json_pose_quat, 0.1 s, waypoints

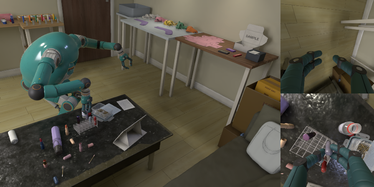R 392 -343 519, -3 -1 -100, 11 99 -1, 8, tips 0 -12 145, 12 15 146, -12 13 146. L 560 414 575, 47 19 -86, 67 56 48, 27, tips 0 23 145, 12 -21 146, -12 -21 146. Base. Camera 895 -1522 1438, -9 85 -51, 99 14 6
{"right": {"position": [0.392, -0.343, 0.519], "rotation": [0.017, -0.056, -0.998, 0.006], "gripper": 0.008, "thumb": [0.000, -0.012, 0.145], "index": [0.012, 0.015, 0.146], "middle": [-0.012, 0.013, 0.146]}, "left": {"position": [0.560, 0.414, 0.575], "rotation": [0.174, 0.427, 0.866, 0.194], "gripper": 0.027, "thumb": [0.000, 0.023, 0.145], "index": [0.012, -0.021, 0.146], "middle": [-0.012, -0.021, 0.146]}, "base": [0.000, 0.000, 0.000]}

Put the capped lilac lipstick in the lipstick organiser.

{"right": {"position": [0.392, -0.343, 0.498], "gripper": 0.000, "thumb": [0.000, -0.003, 0.141], "index": [0.012, 0.006, 0.143], "middle": [-0.012, 0.005, 0.143]}, "left": {"rotation": [0.170, 0.429, 0.866, 0.194], "gripper": 0.028, "thumb": [0.000, 0.024, 0.145], "index": [0.012, -0.022, 0.146], "middle": [-0.012, -0.022, 0.146]}}
